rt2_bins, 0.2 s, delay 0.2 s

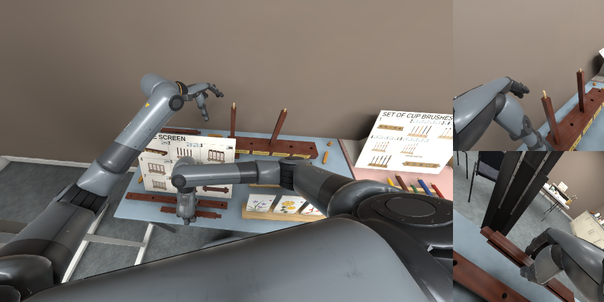R 294 88 60, 0 0 -100, -95 30 0, 15, tips 17 31 123, 25 62 124, 6 62 125, -14 42 56. L 611 -63 331, -2 -46 -89, -77 57 -28, 96, tips 17 13 122, 29 -106 123, 6 -107 125, -13 -40 67. Base. Head -12 55. Camera 121 -15 720, 56 -12 -82, -21 -98 0

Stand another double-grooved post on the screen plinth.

0 131 123 135 129 129 125 254 128 128 128 128 128 128 128 128 128 128 128 128 128 128 128 128 128 128 0 128 128 128 128 128 128 128 128 128 128 128 128 128 128 128 128 128
